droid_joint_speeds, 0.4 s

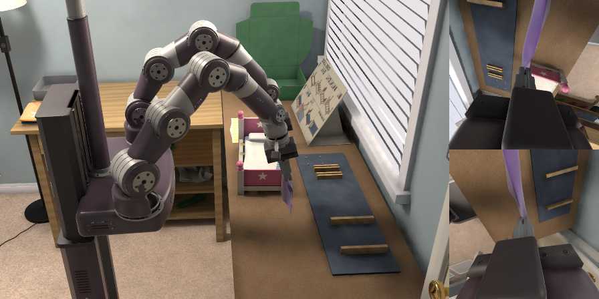R joints -27 41 -2 100 -14 31 -46, 505 5 1009, 24 -2 -97, 97 -8 24, 2. L joints -1 24 22 92 1 27 -94, 524 180 1008, 24 -1 -97, -97 8 -24, 2. Torso joints 757. Base. Camera 209 -1298 1876, 7 86 -50, 100 -9 -2

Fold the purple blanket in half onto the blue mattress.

[-0.19, 0.16, -0.06, -0.30, -0.01, 0.22, 0.16, 0.99, 0.22, 0.03, -0.03, -0.07, 0.01, 0.06, -0.23, 0.99, 0.000, 0.000, 0.000, 0.000]
